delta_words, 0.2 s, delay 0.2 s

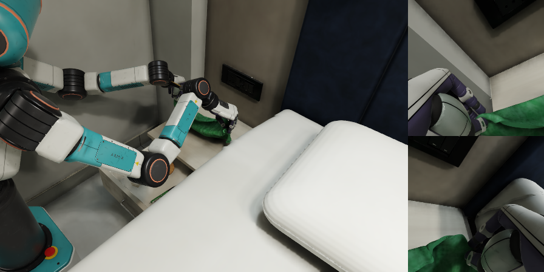R 118 782 888, 8 100 1, 99 -9 8, 0, tips 16 41 122, 21 58 122, 3 53 125, -13 49 120, -28 51 106. L -75 781 1059, 4 100 8, -39 9 -92, 0, tips 15 -38 123, 21 -54 121, 4 -51 124, -12 -47 119, -28 -50 106. Camera 1035, 3 69 73, 100 -4 0

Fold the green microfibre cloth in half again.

R left 5 down 7 near 4 tipaway 0t501513495i500497499m501491496r500500500l500501500 L left 5 down 7 near 4 tipaway 0t502484493i499508497m500506497r500499500
